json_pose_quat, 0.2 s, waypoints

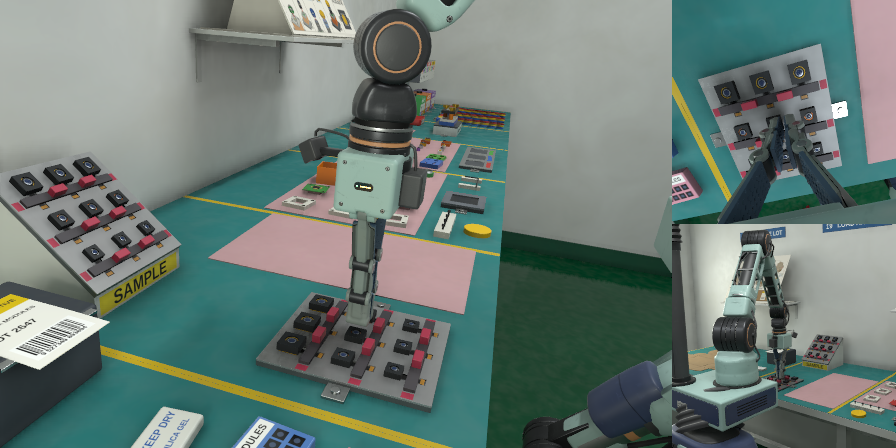R 451 197 42, 1 1 -100, 1 -100 -1, 5. Base. Camera 330 708 330, 28 -90 -34, -94 -32 8
{"arm": {"position": [0.451, 0.197, 0.042], "rotation": [0.005, -1.000, -0.005, -0.003], "gripper": 0.005}, "base": [0.000, 0.000, 0.000]}

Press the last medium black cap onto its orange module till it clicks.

{"arm": {"position": [0.452, 0.171, 0.041], "rotation": [0.005, -1.000, -0.005, -0.004], "gripper": 0.007}}
